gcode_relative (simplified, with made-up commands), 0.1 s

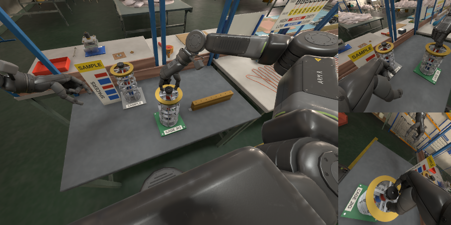R 448 -176 299, 0 -1 -100, 20 98 -1, 30, tips 15 16 124, 15 78 125, 6 43 74, -10 40 66, -21 40 59. L 483 181 341, -25 -44 -87, -87 50 0, 28, tips 15 -17 124, 15 -77 125, 6 -44 74, -10 -40 66, -22 -39 60. Base. Head -21 54. Camera 65 -27 682, 53 -21 -82, -36 -93 0

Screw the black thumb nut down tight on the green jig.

T1 G91 G1 X0.4 Y0.4 Z0.1 A-0.1 B0.0 C10.9 S30.2
T2 G91 G1 X0.0 Y0.0 Z0.0 A0.0 B0.0 C0.0 S28.2
